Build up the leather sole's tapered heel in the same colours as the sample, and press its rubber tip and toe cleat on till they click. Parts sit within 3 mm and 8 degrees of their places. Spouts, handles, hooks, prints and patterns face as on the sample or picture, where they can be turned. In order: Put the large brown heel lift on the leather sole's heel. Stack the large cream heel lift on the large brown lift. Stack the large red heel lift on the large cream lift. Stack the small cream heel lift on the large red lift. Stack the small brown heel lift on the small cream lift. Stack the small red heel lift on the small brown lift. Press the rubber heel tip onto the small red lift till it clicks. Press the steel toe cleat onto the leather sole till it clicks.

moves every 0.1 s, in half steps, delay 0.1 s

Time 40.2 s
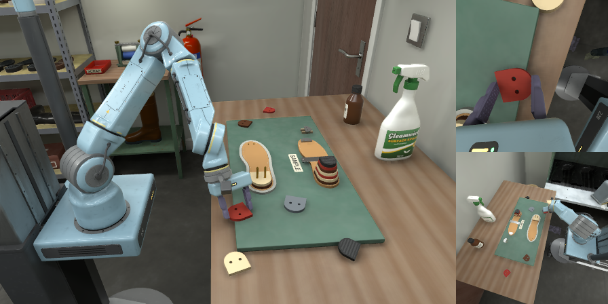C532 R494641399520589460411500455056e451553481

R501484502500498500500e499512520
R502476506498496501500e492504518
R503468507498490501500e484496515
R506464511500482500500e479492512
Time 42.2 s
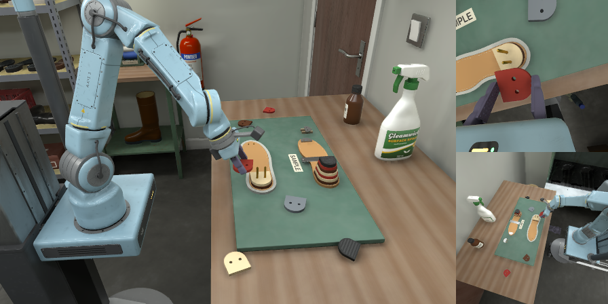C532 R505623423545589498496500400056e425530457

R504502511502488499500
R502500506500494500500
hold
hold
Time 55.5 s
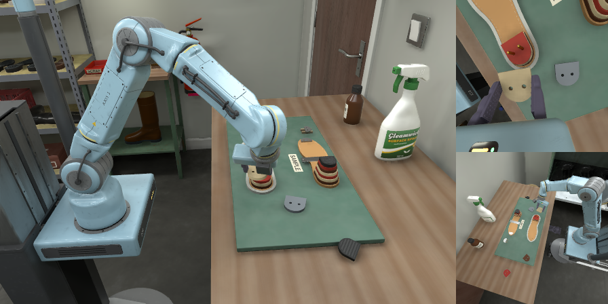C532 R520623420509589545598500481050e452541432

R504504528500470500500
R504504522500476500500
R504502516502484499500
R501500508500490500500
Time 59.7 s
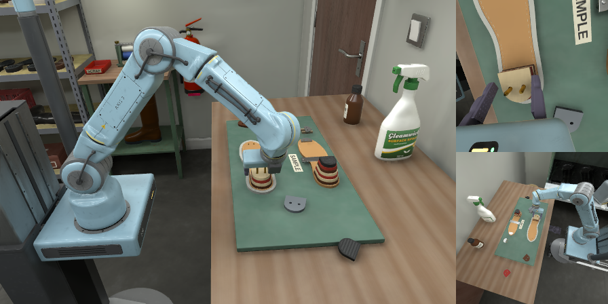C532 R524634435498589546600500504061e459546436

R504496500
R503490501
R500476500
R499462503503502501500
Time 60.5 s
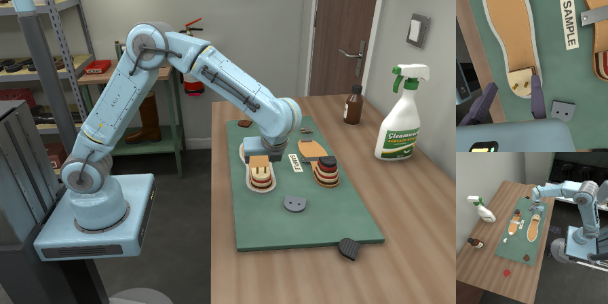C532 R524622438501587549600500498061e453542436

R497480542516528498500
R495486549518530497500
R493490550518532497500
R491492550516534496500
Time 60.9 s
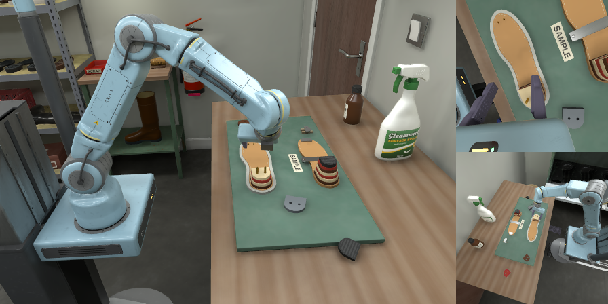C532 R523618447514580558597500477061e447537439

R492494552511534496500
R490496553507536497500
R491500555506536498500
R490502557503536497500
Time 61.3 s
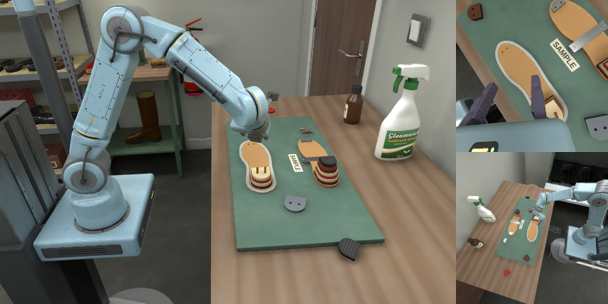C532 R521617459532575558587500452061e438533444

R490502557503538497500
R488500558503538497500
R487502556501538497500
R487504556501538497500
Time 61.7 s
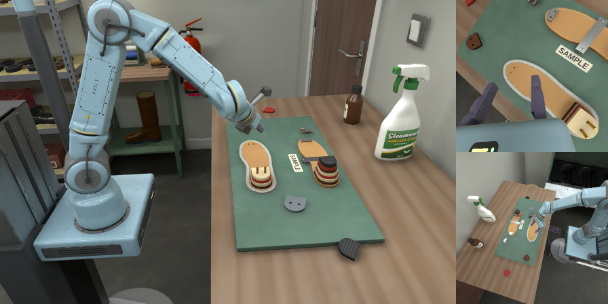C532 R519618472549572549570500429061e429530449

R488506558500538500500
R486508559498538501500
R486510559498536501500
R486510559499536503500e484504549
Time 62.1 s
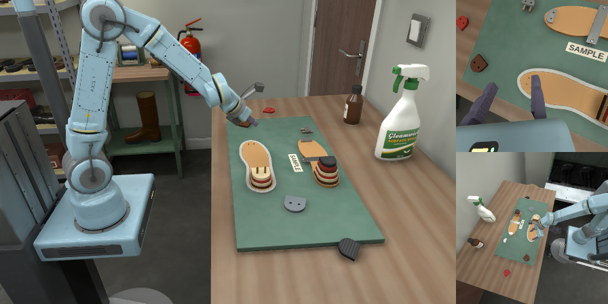C532 R516619484561573532547500412061e424529455

R486512559499538503500e484508560
R485512561498538501500e487512556
R484512560499538503500e494514552
R485514561501538502500e497518555
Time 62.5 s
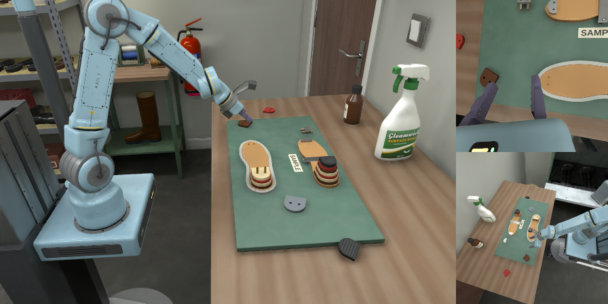C532 R513622497566574514520500402061e422532467

R483518562501538502500
R484520564498538501500
R485522561498538501500
R484524560500536500500
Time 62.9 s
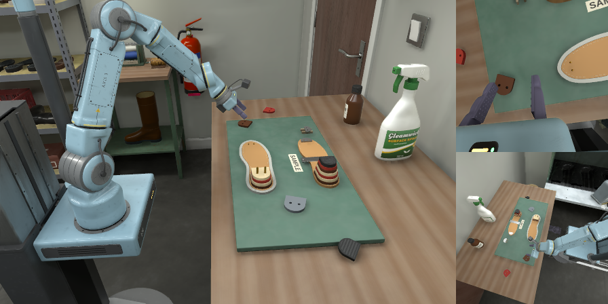C532 R510626511566575494491500400061e423538481

R484526553500536500500
R486526542500534500500
R490524530500526500500
R493520515499520498500
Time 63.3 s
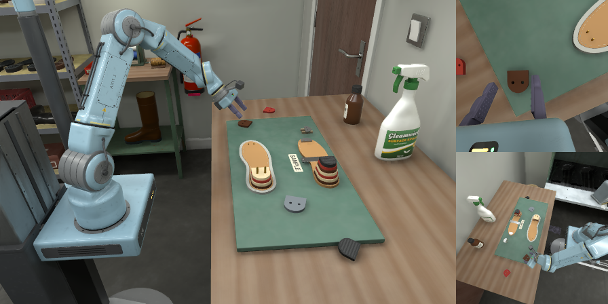C532 R507632522562575477466500406061e423546493

R496512506499512498500
R499506503500506500500
hold
hold
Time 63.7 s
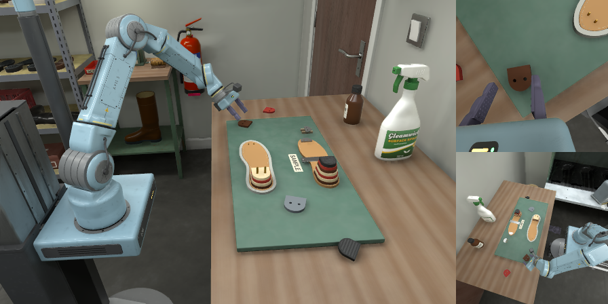C532 R506634523561575472458500409061e423548496

hold
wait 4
R504504499
R508510499
R512520498500502500500
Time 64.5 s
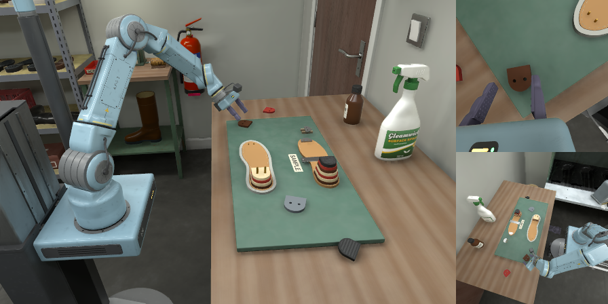C532 R506634523561575472458500409061e424548497

R514526497
R512526498
R506522498
R502514499
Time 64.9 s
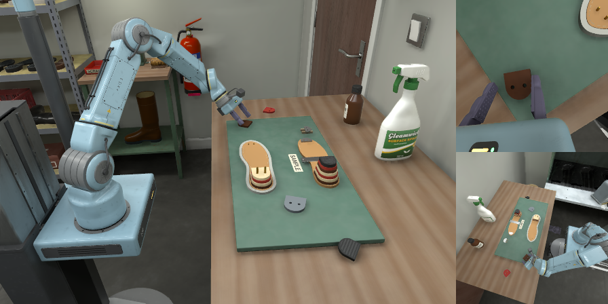C532 R509640523560575472457500410061e426551499

R500508500
hold
hold
hold
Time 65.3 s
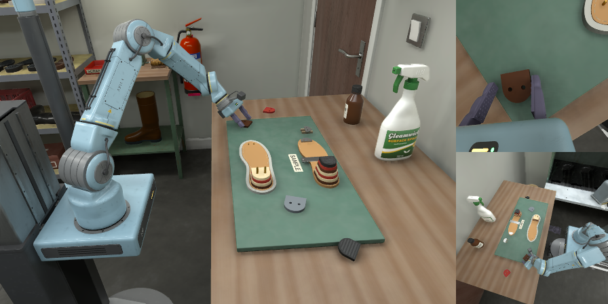C532 R509641522560575472457500410061e427552500

hold
R500500500500500500478
hold
hold
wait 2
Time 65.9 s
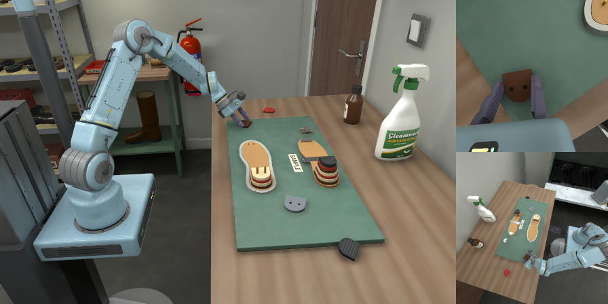C532 R509641522560575472457500410048e427552500

hold
hold
R500498500
R500494500
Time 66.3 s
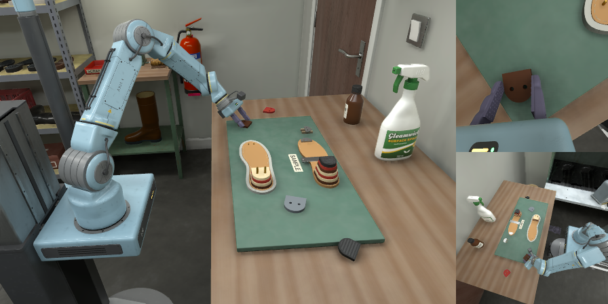C532 R509641522560575472457500410047e427552500

R501484497500498500500
R503476490500496500500
R503468480500490500500
R504464466500482500500
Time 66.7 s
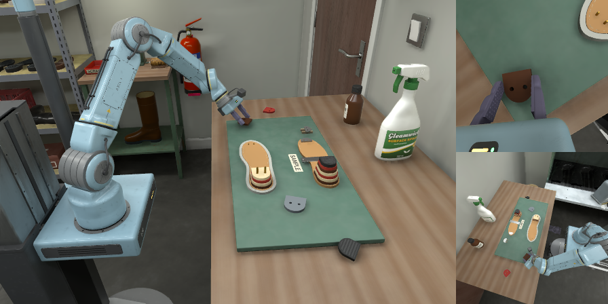C532 R509636520562574474461500408047e426548496

R509466451500474500500
R512470442500468500500
R512472436500464500500
R511474434500462500500
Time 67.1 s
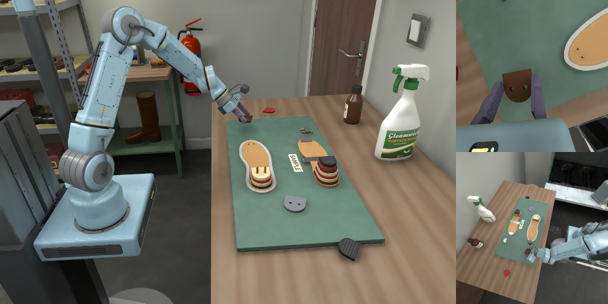C532 R512629508566574489483500401047e424539482

R513478433500462500500
R514482435500462500500
R511486440500464500500
R509490445500468500500e488488481
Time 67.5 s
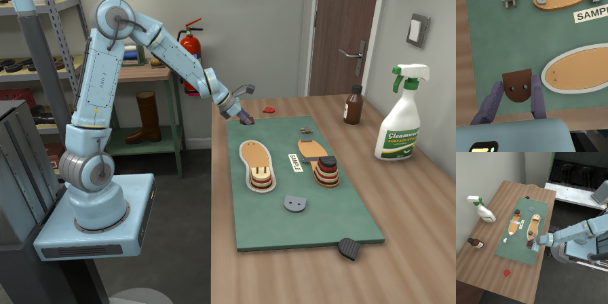C532 R514625494567574508512500401047e423533469

R509490445500468500500e487494499
R508488443500464500500e499492481
R513486437500462500500
R512488436501462502500
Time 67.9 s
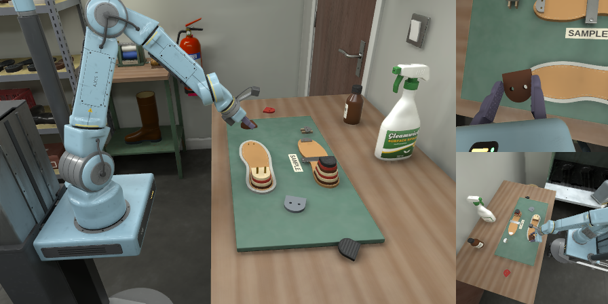C532 R516622482562574525537500407047e423531465

R511492438501462502500
R510492441500462500500
R509494439502462499500
R509496439502462499500
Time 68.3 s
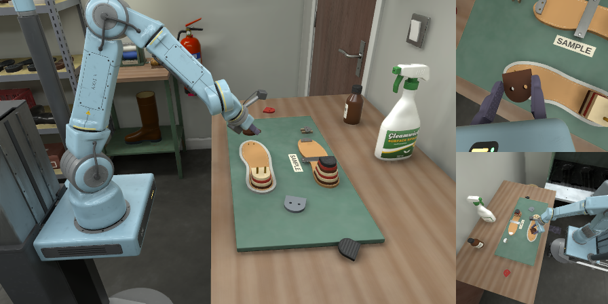C532 R518621468552574542562500422047e429531456

R509496439500462500500
R507498440501462502500
R507498440501462502500
R507500440500462500500
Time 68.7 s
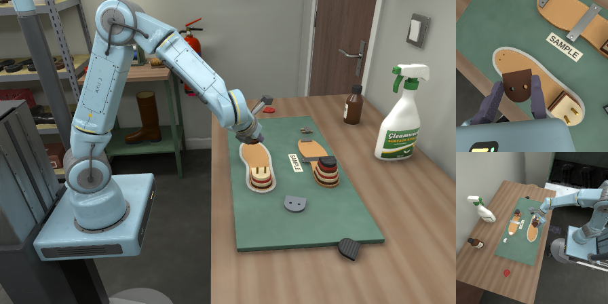C532 R519620454538574555582500443047e438534449

R506500442500462500500
R505502440500460500500
R505504440500462500500
R505506440502462499500
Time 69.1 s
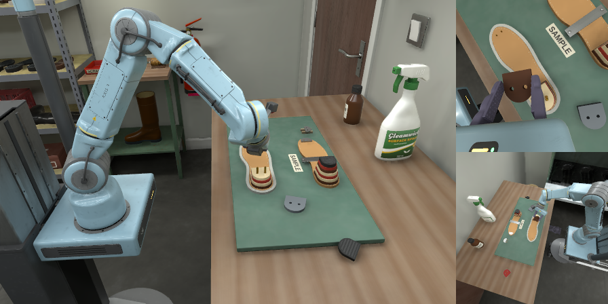C532 R520620441521575563595500469047e449538441

R504508443502462499500
R503510445500464500500
R501510452500470500500
R500508461500476500500
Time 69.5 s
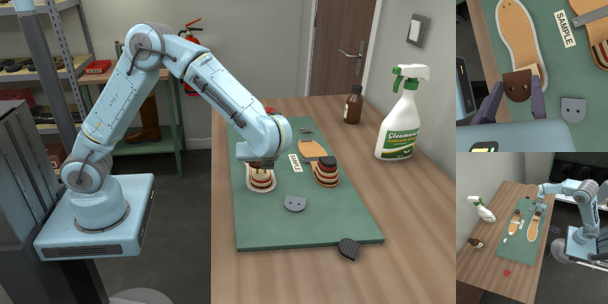C532 R521622429503574567600500496047e458545431

R501506474500484500500
R501502487500492500500
R500500494500496500500
hold
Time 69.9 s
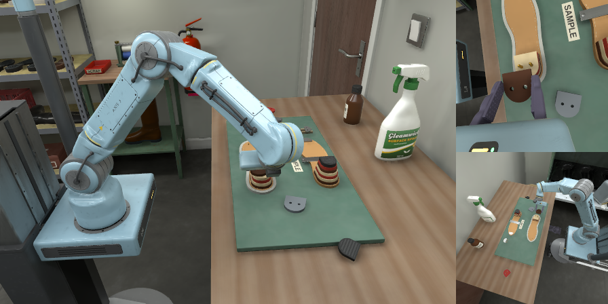C532 R521623425497574567600500504047e460547428

hold
hold
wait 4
R501502504
R502502512
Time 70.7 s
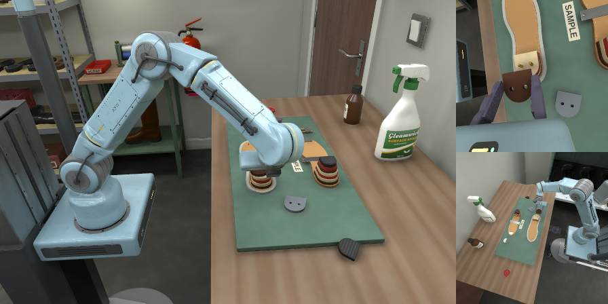C532 R521623426497574567600500504047e460547428

R505502524
R508502531
R509506535
R509508535
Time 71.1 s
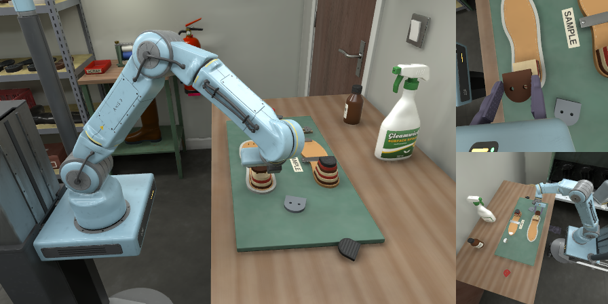C532 R522624432497574567600500504047e460547431

R506508528
R504508516
R500508506
R500510500
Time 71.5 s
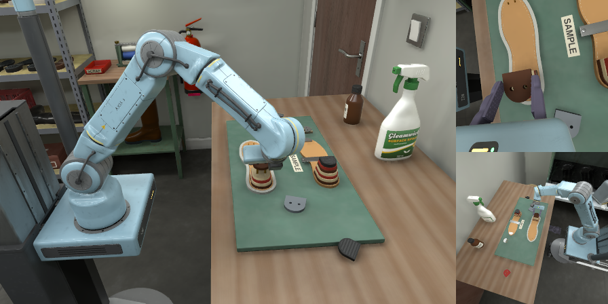C532 R523626436497574567600500504047e461547433

R499510498
R500508500e505506509
R500504500e503504507
hold
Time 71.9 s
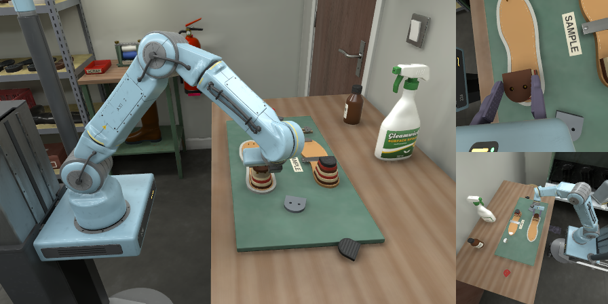C532 R523627436497574567600500504047e462548434

hold
hold
R500504500
R500510500
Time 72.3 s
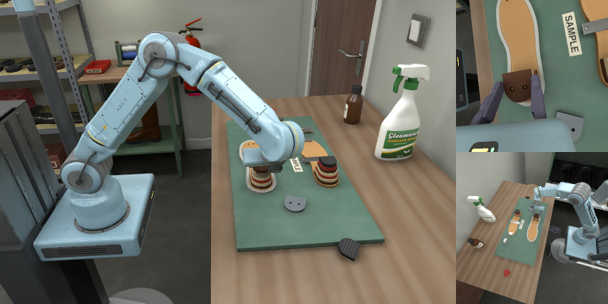C532 R523628436497574567600500504047e462548434

R500518500
R500520500
R500516500
R500508500
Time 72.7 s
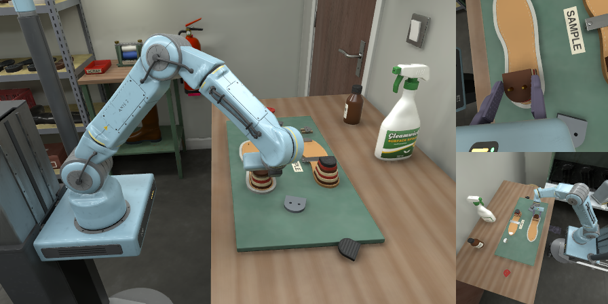C532 R523631436497574567600500504047e464550434

hold
hold
R500502500500500500510
hold
hold
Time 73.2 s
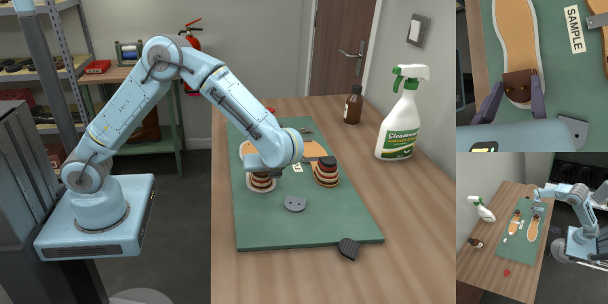C532 R523632436497574567600500504050e464550434

hold
hold
R504500500
R504498500
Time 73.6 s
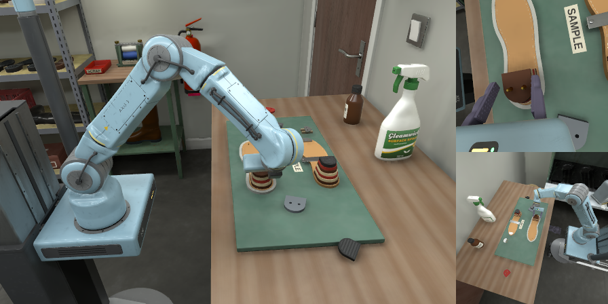C532 R524632436497574567600500504058e464550434

R503494501
R501482502
R501468504
R502458512498502501500
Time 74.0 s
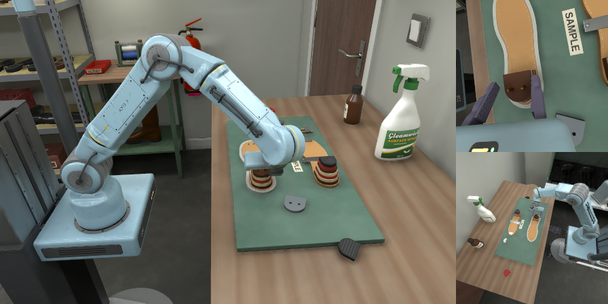C532 R524628436497574567600500504058e463549434

R504452526498504501500
R506454549500504500500
R510462571498506501500
R514474589497508499500
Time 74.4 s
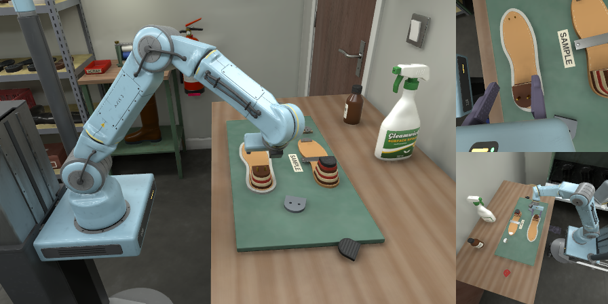C532 R525618446499575566600500501058e457545440

R515484601497508499500
R514492604498508501500
R516498605496508501500
R516502605496510500500
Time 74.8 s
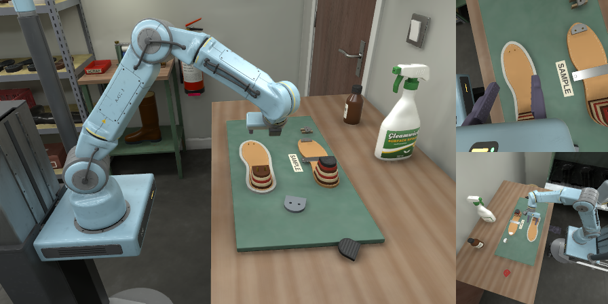C532 R529616469503576564600501494058e455544451

R515504606497510499500
R513506608497508499500e494512562
R515508606498508501500
R515510608498510501500
